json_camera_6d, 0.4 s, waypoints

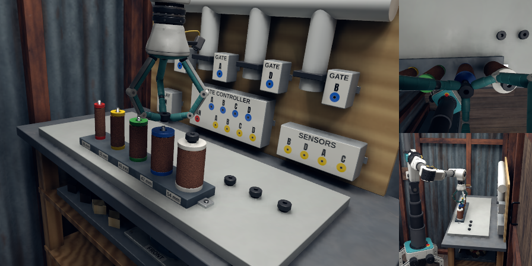R -72 -8 645, -8 94 33, 26 34 -91, 21, tips 0 -15 166, 15 9 167, -15 9 166. Base. Camera 1196, 7 -94 -32
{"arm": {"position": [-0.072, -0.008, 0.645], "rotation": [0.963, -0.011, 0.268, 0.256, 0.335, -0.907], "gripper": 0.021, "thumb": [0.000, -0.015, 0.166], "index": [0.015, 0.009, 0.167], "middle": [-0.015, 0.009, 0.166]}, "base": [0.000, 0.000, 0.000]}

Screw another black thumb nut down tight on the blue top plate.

{"arm": {"position": [-0.074, -0.006, 0.646], "rotation": [0.960, -0.015, 0.279, 0.268, 0.336, -0.903], "gripper": 0.006, "thumb": [0.000, -0.011, 0.164], "index": [0.009, 0.005, 0.163], "middle": [-0.009, 0.005, 0.163]}, "base": [0.000, 0.000, 0.000]}
